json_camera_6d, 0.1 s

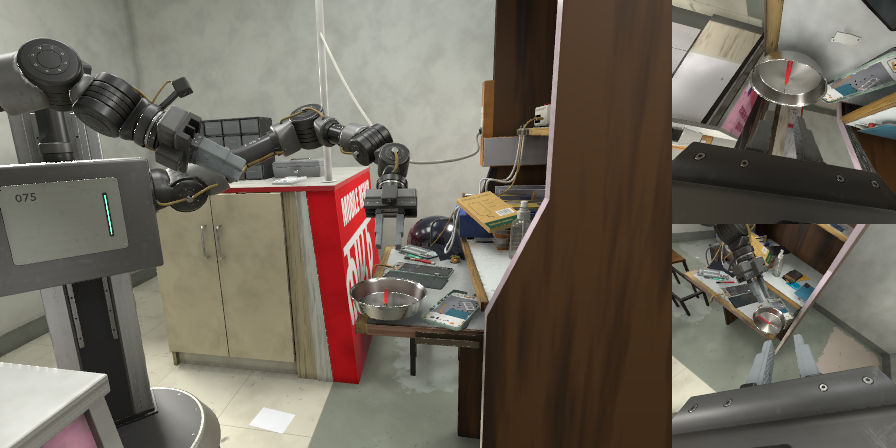R -167 -91 635, 87 43 22, 38 -33 -87, 28. L 108 37 788, -12 85 -51, 97 0 -23, 28. Camera 337, -5 -98 -21
{"right": {"position": [-0.167, -0.091, 0.635], "rotation": [0.304, -0.840, 0.450, 0.379, -0.327, -0.866], "gripper": 0.028}, "left": {"position": [0.108, 0.037, 0.788], "rotation": [0.197, 0.522, 0.830, 0.973, 0.003, -0.233], "gripper": 0.028}}

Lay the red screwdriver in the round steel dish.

{"right": {"position": [-0.167, -0.091, 0.635], "rotation": [0.305, -0.839, 0.450, 0.378, -0.327, -0.866], "gripper": 0.028}, "left": {"position": [0.108, 0.020, 0.788], "rotation": [0.197, 0.520, 0.831, 0.972, 0.005, -0.233], "gripper": 0.028}}
